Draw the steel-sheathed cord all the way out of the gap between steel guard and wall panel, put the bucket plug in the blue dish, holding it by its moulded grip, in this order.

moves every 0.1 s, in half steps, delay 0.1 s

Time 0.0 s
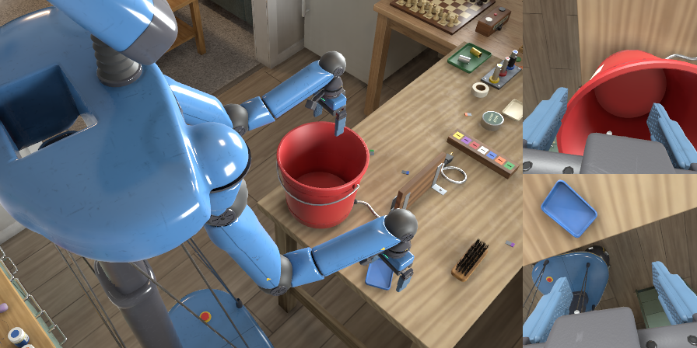C550 R573816420500600500556500417094e499781403 L543795541500600500556500417094e472758511

hold
L500494500502500496500
L503486500503500490500
L503480500507500485500
L504472502509500481500
L504470502509500479500
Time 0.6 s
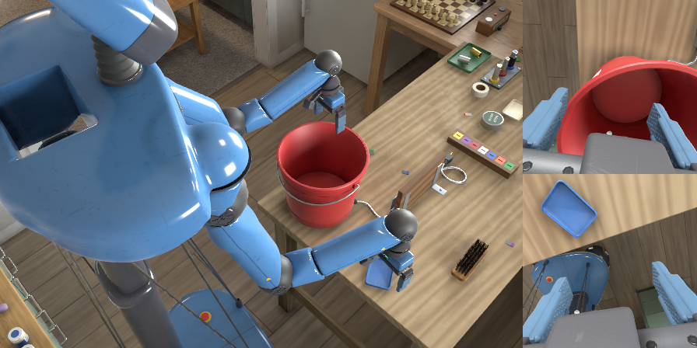C550 R573816421500600500556500417094e499780403 L544791542510599505556498417094e469762510

L504470502508500480500
L504476502507500483500
L504480502507500485500
L503488500503500490500
hold
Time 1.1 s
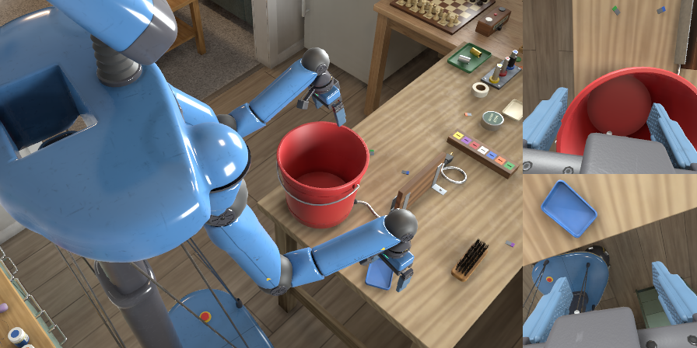C550 R573816420500600500556500417094e499780403 L545785542525596511556495417094e465765508

hold
hold
B500501499
B499503495
B498506490
B498509486
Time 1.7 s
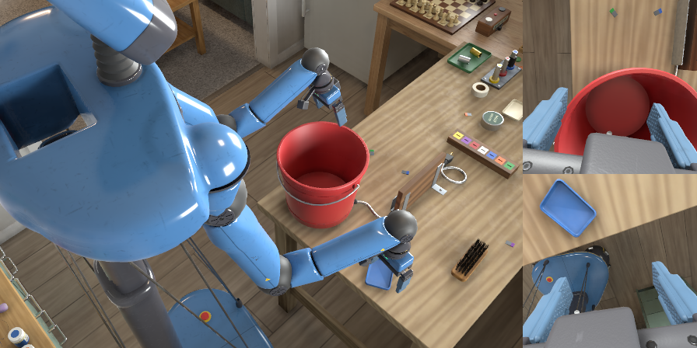C550 R572816419500600500555500417094e497780403 L546785541525596510555495416094e465765508

B497513482
B496516477
B496519472
B495521467
B494524463
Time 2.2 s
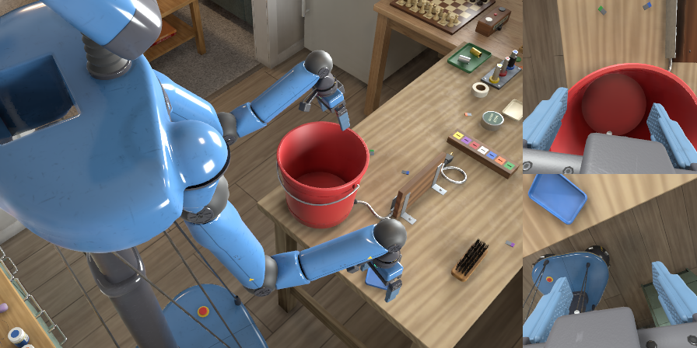C550 R563816412500600500547500412094e487780403 L549785536526596508546494412094e465765511

B494527459
B494530455
B493533450
B493536447
B493538444
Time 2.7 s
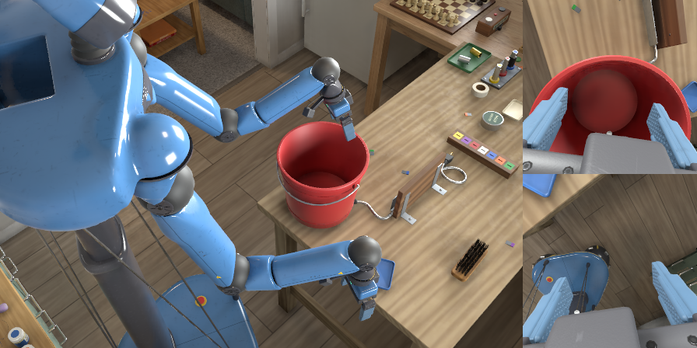C550 R546816400500600500530500405094e469780406 L553785525527596503530495405094e467765516

B492540440
B491542436
B491544433
B492546430
B491548428
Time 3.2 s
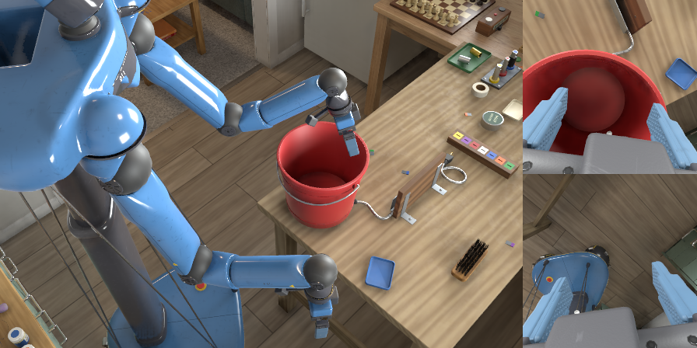C550 R518816390500600500506500400094e446780414 L556785509527596496505495400094e470765521

B491550426
B491551423
L500500503 B491552421
B490554420
B490555418
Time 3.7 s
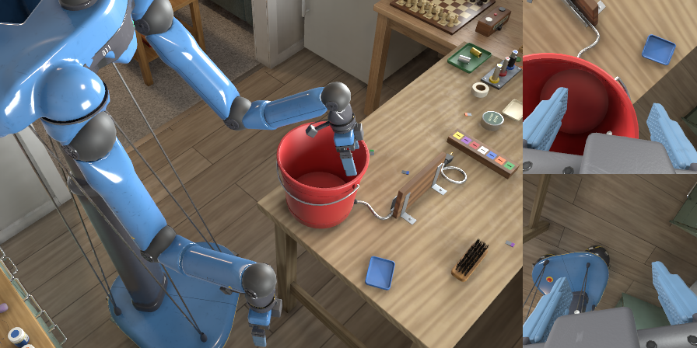C550 R484816387500600500476500403094e421780432 L555785490525596488476495403094e476765527

B490555417
B490556416
B490557415
B490557415
B490557414
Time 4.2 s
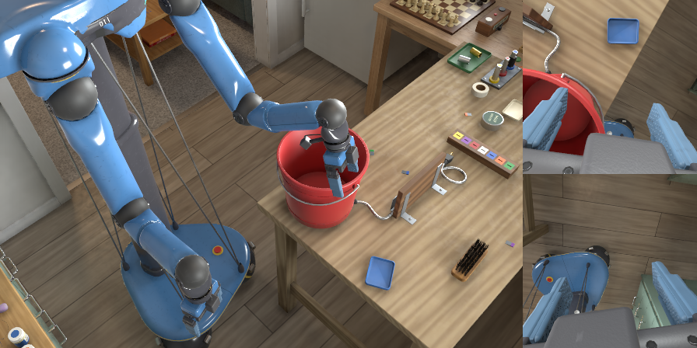C550 R447816396500600500446500416094e402780458 L547785471520596481446495416094e485765531

B490557414
B490557415
B490556416
B490556416
B490555417
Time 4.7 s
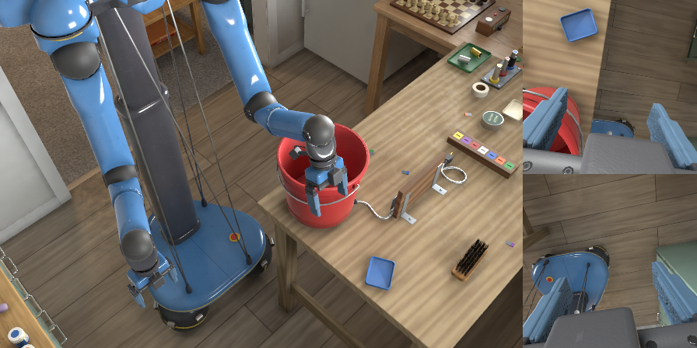C550 R414816416500600500422500437094e392780489 L533785454513596476422495438094e494765532

B490554419
B491553420
B491552422
B491550425
B491548427
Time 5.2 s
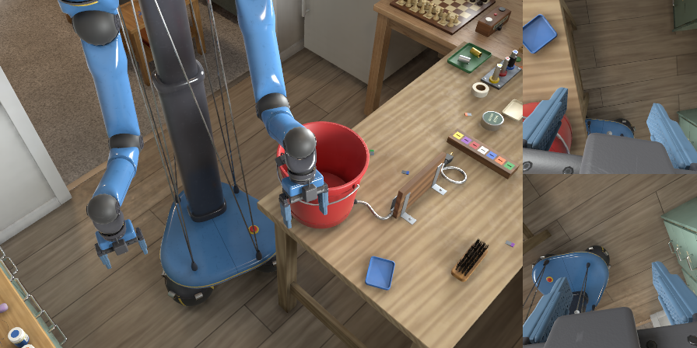C550 R392816444500600500407500464094e392780520 L517785444505596473407495464094e502765530

B491547428
B491545432
B491544435
B492541438
B492539441
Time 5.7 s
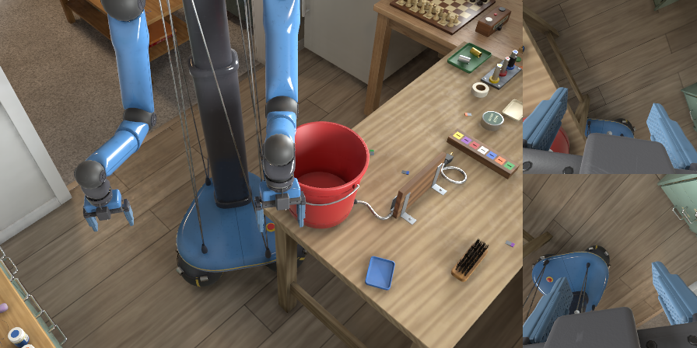C550 R379816471500600500401500489094e399781545 L500785440498596472401495489094e508765526

B492536445
B493534449
B494531453
B494529457
B494525461
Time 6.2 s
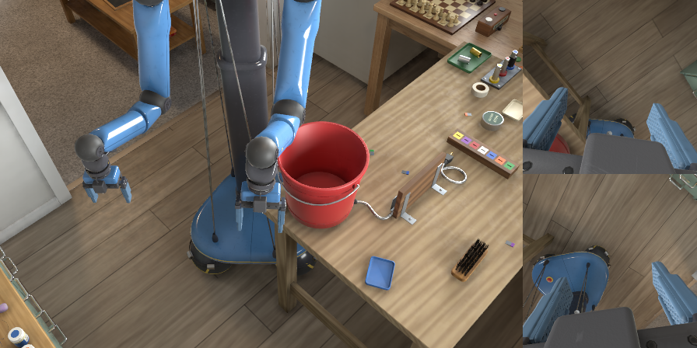C550 R375816493500600500400500508094e409780562 L488785439492596474401494509094e512765523

B495523465
B495520470
B496517475
B497514479
B497511483
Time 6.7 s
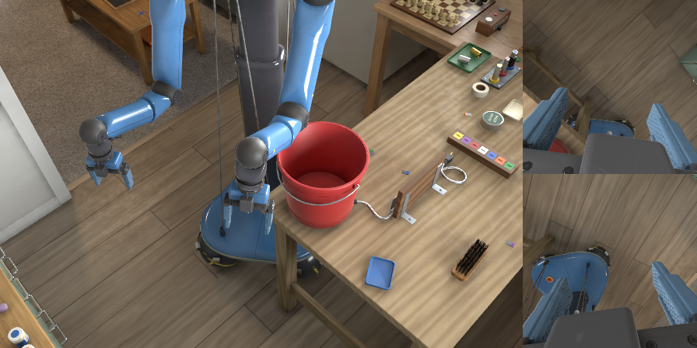C550 R375816506500600500402500519094e416780571 L481785440489596474402494520094e514765520

B498508488
B499504493
hold
hold
L501500502
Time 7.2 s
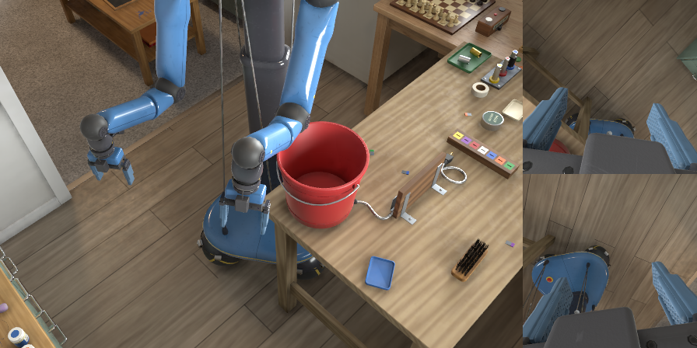C550 R375816509500600500402500521094e417780573 L479785440489596475403494522094e514765520

L519498513
L539494527496502501496
L558492537490504503500
L570492543482506506495
L580490551472506505500
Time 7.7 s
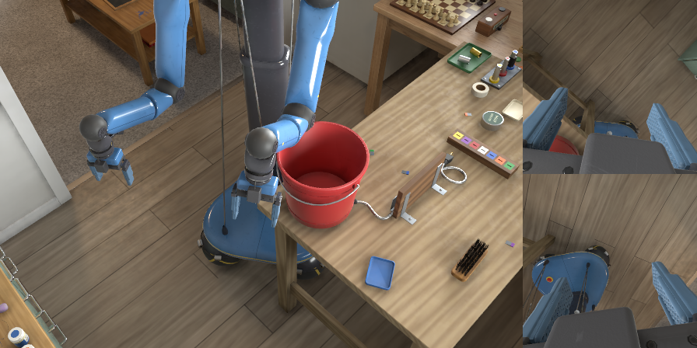C550 R375816509500600500402500521094e417780573 L490783447486594467403494525094e521773529

L589490557468504503500
L594492560477504499500
L597494564488506494496
L600498564496504491500
L602502565499504488500
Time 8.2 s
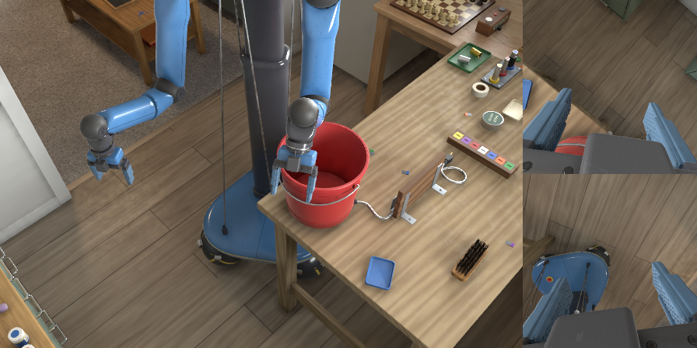C550 R375816509500600500402500521094e417780573 L516781465486586452405501530085e534782553

L601504566501504487500
L602506567502504486496
L602506567504504485500
L602508567503502483500
L602512567504502482500
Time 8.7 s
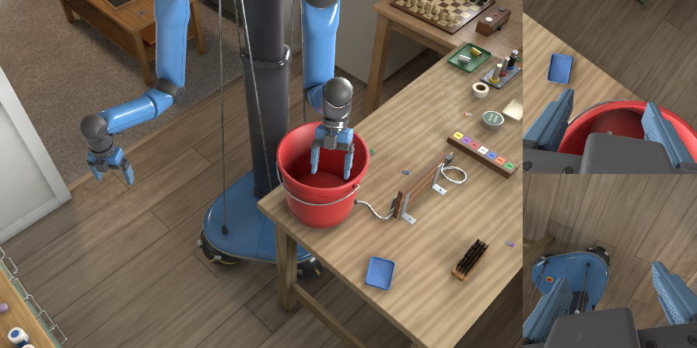C550 R375816509500600500402500521094e417780573 L544783483495588453407513534081e536784570

L603516569507504483497
L605518568507504483500
L604520566509502481500
L604524566512502482500
L602526567512502482496
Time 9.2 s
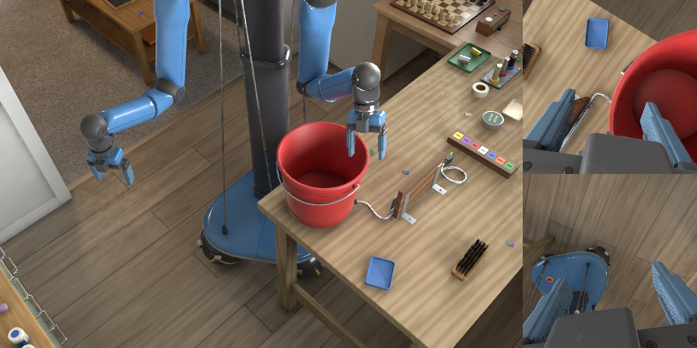C550 R375816509500600500402500521094e417780573 L572787502507591459411524539078e531783577

L602530567513502484500
L602534567516502484500
L602536567516502484500
L602538567515502487497
L599544567516502488500
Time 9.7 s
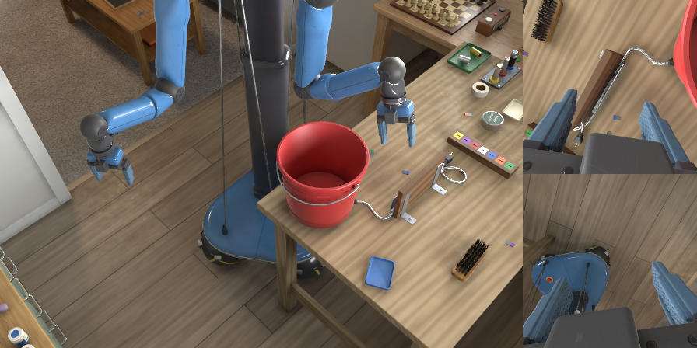C550 R375816509500600500402500521094e417780573 L598796521518594470416531545071e530784574

L595548565517502490500
L595552565517504493500
L592556564515504497496
L588560562516502501500
L587564561517504503500
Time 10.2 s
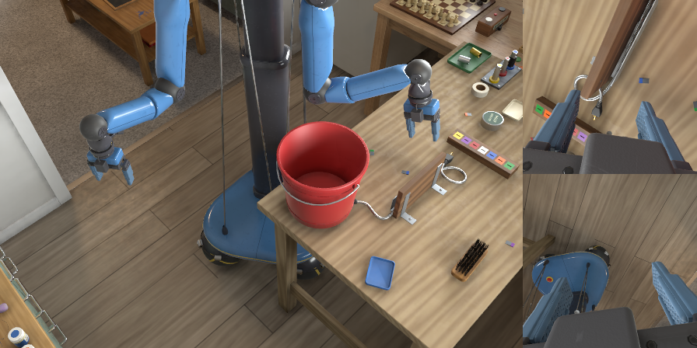C550 R375816509500600500402500521094e417780573 L623811539520596482419527552067e539784569

L585568557515504504500
L579572556513504508497
L574574553511506509500
L568574547511506509500
L555568539509504509500
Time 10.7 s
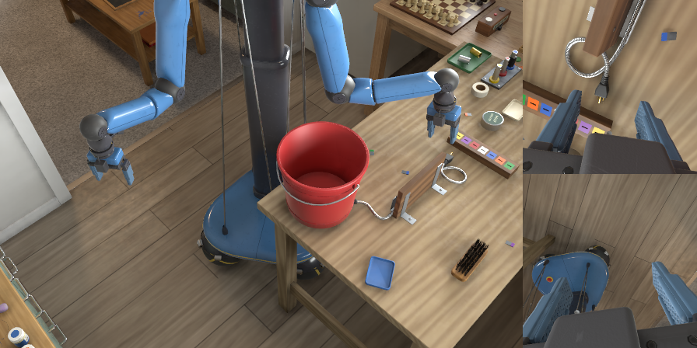C550 R375816509500600500402500521094e417780573 L643831554512599492420514559064e557781568

L545558532506504505496
L535546524
L527534518503502500500
L514518510
L505504504
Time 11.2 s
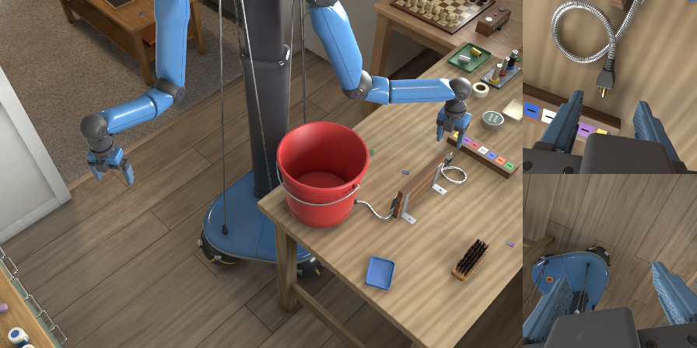C550 R375816509500600500402500521094e417780573 L652842560509599495421510561060e567778568

hold
hold
L505516497502500506496
L507536493501502512490
L510550490502502516500
L513556491503502515487
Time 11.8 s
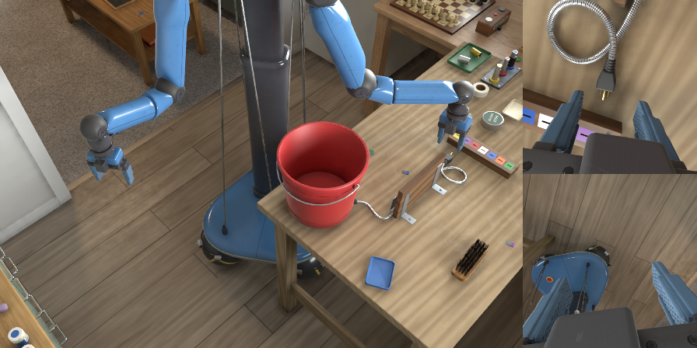C550 R374816509500600500402500521094e417780573 L653847559503600495421505562060e574775567

L508554494501502509500
L502548496501502504497
L499538498
L497526500
L497512500
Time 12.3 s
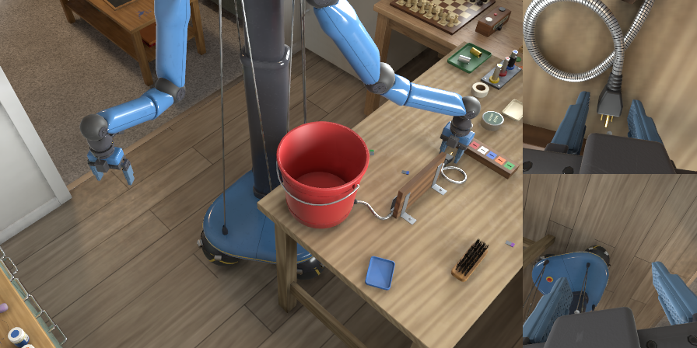C550 R375816509500600500402500521094e417780573 L654861558496600497422499563046e583771566

hold
hold
L500500500500500500460
L500500500500500500460
L500500500500500500460
hold
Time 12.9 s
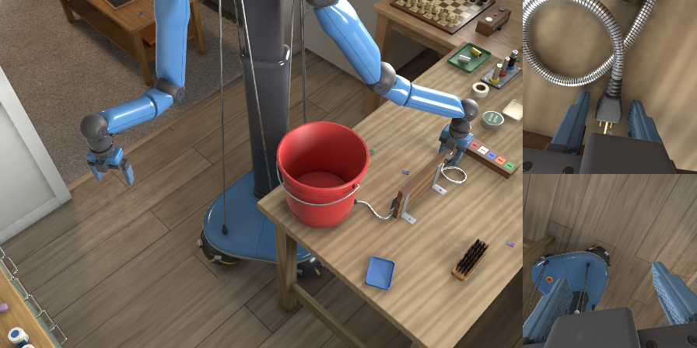C550 R375816509500600500402500521094e417780573 L654862557496600497422499563044e583771566

L500500500500500500463
hold
hold
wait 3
L500474503498500497500
L501448504498502494500
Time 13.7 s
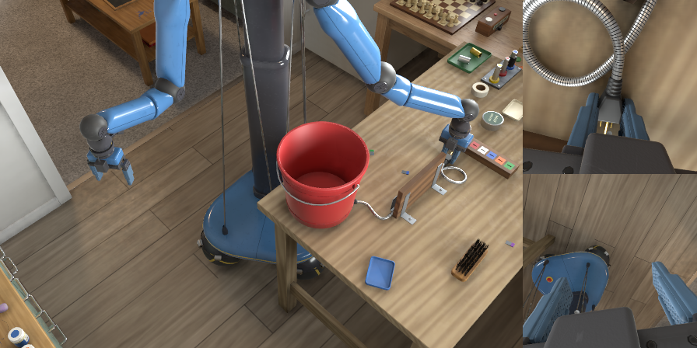C550 R375816509500600500402500521094e417780573 L654861557496600497422499563027e581772566

L499430506498502487500
L499418506498504480500
L496404505498504472500
L492392503497504468500
L487384499499506471500
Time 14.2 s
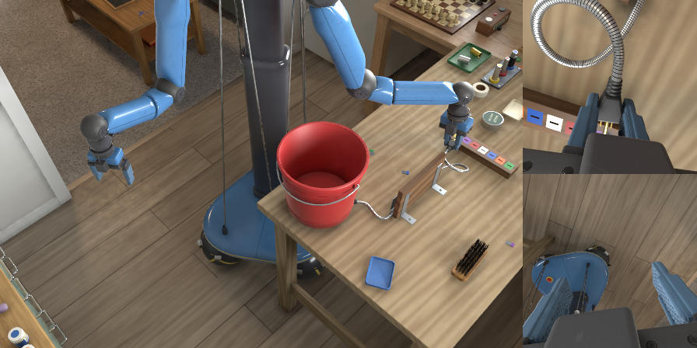C550 R375816509500600500402500521094e417781573 L654839559515599495425515565027e563780568

L484382494500508476500
L477384485501508480500
L470388475500508483500
L463394465500510483500
L455402454500514483500
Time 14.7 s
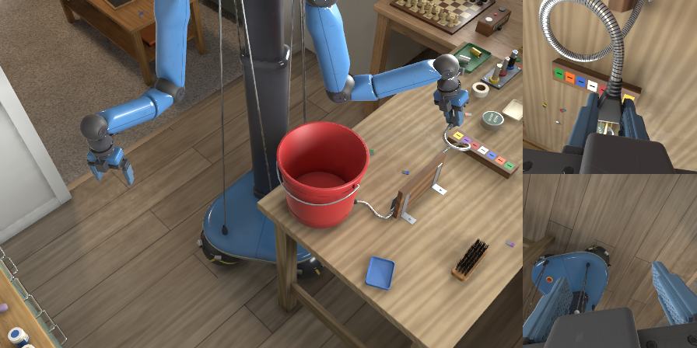C550 R375816509500600500402500521094e417780573 L647807555536593493435530570027e552783568

L447412439497514485500
L441424427494516487500
L437438415491516491500
L438450406488512496500
L439462401483508500500
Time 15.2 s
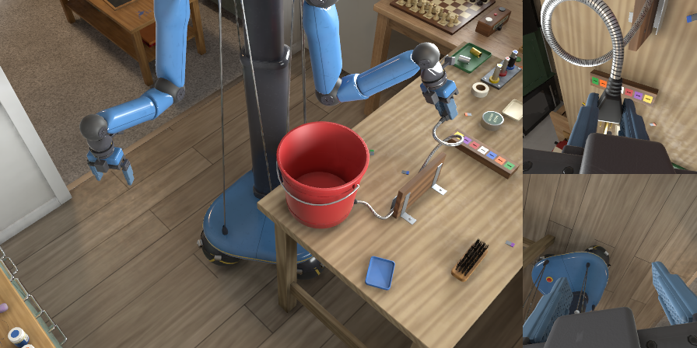C550 R375816509500600500402500521094e417780573 L632787536545588484449540576027e545783567

L439470396481504504500
L439476394480500509500
L441480390479494512500
L443482388477488516500
L444486387475484520500
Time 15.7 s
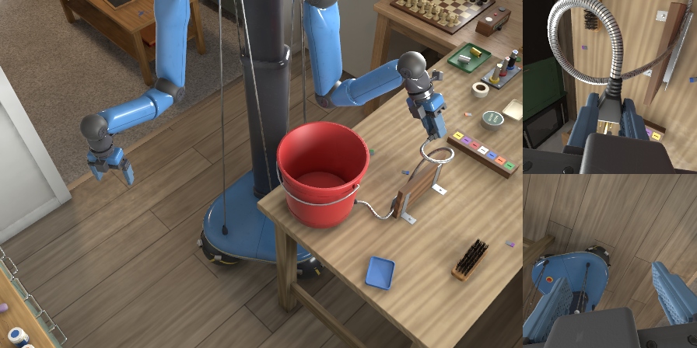C550 R375816509500600500402500521094e417780573 L616780507541586470445549568027e547783561

L446490386476480522500
L446492386477476523500
L446494386478472528500
L448496385479468529500
L449500387480464531500
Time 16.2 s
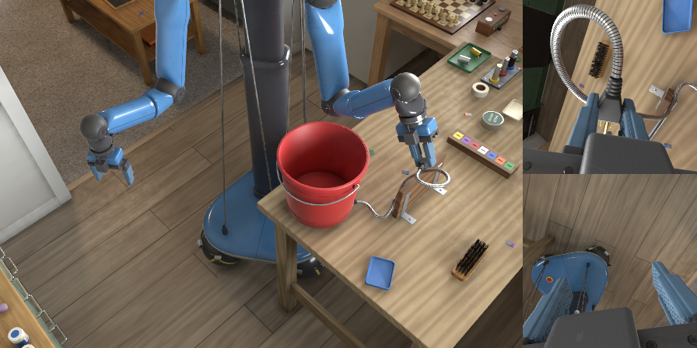C550 R375816509500600500402500521094e417780573 L601778477530587461421545542027e551780547

L450502388482460533500
L451504393486456535500
L453508396489452537500
L456512404493450535500
L459514411496450532500
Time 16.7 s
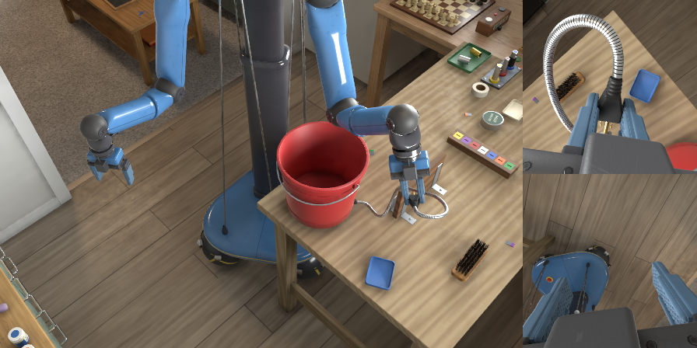C550 R375816509500600500402500521094e417780573 L588780447518590460402519499027e553772529

L464518422498448531500
L467520433499446530500
L471522442500446527500
L476524449499444526500
L478528455500444524500
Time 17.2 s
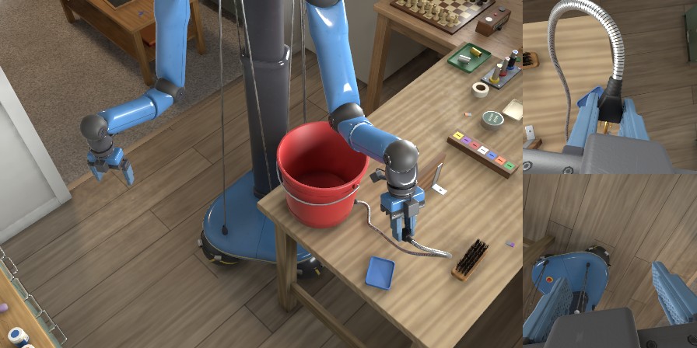C550 R375816509500600500402500521094e417780573 L579786427511594467414493450027e552764515

L478530459502444523500
L480532465503442522500
L481532469503442522500
L480532472502442520500
L482534478503442518500
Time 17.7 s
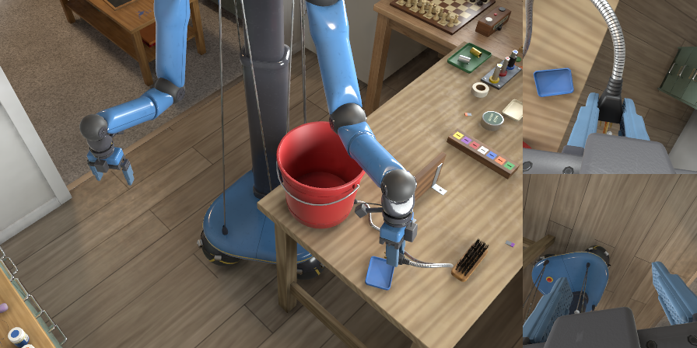C550 R375816509500600500402500521094e417780573 L574796417505597475456480413027e552756507

L483536483504442517500
L482534486504440517500
L480536489505440514500
L477536492505440514500
L473536497504440512500
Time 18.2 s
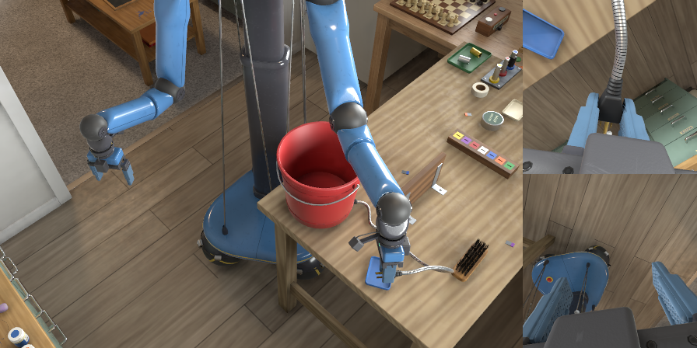C550 R375816509500600500402500521094e417780573 L569806412503598482512482403027e550750501

L470534502505440511500
L467532509504442509500
L463530517502448506500
L456532528502462503500
L457534540506478501500
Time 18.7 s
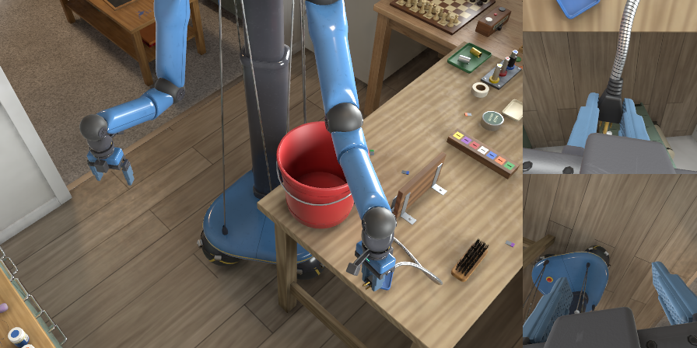C550 R375816509500600500402500521094e417780573 L559816414503599486561487422027e545753502

L471530542507502500500
L489526540506524498500
L504524537506540498500
L514524534508550497500
L522524531510556497500
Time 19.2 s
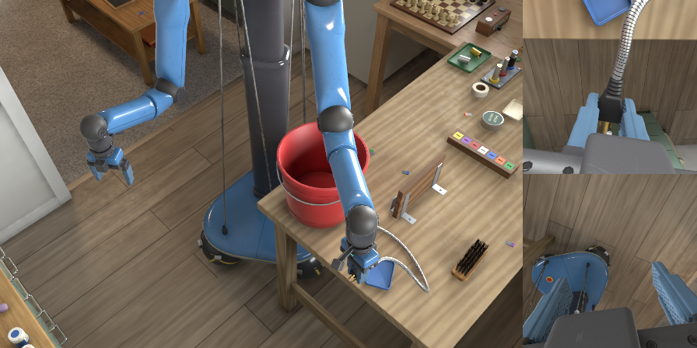C550 R375816509500600500402500521094e417780573 L555824425502600491546491412027e544760510

L526524530510558497500
L528524529508560497500
L530524528508560497500
L531524527507560495500
L532524528505560497500
